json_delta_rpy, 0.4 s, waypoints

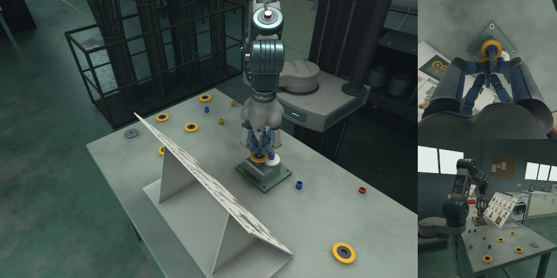R 465 198 973, 1 0 -100, 0 100 0, 19, tips 0 -19 156, 19 0 156, 0 19 156, -18 0 156. Base. Camera 894 598 1503, -41 -64 -65, -80 59 -6

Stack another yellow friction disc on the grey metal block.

{"arm": {"position": {"x": 1.7, "y": 24.6, "z": 73.5}, "grip": 0.42, "thumb": {"thumb_x": 0.0, "thumb_y": -24.0, "thumb_z": 1.0}, "index": {"index_x": 24.0, "index_y": 0.0, "index_z": 1.0}, "middle": {"middle_x": 0.0, "middle_y": 24.0, "middle_z": 1.0}, "ring": {"ring_x": -25.0, "ring_y": 0.0, "ring_z": 1.0}}, "base": {"forward": 0.1, "left": 0.0, "turn_left": 0.0}}
